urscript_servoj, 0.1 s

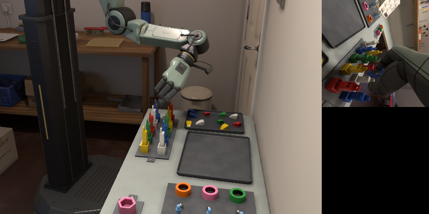R joints 8 18 70 -51 -103 55, 487 -227 110, -56 -15 -81, 17 -98 6, 11, tips 19 35 148, 21 78 150, 8 51 82, -13 49 75. Torso joints 784. Base. Camera 864 -1290 617, -30 85 -42, 94 34 1
servoj([0.1475, 0.3223, 1.2303, -0.8839, -1.8031, 0.9585])
rq_move(231)
set_thumb([0.019, 0.035, 0.148])
set_index([0.021, 0.078, 0.150])
set_middle([0.008, 0.051, 0.082])
set_ring([-0.013, 0.049, 0.075])
set_torso([0.784])
set_base([0.000, 0.000, 0.0000])

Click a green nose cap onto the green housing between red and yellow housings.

servoj([0.1122, 0.2774, 1.4137, -0.7937, -1.7922, 1.0642])
rq_move(226)
set_thumb([0.020, 0.033, 0.149])
set_middle([0.008, 0.052, 0.085])
set_ring([-0.013, 0.049, 0.078])
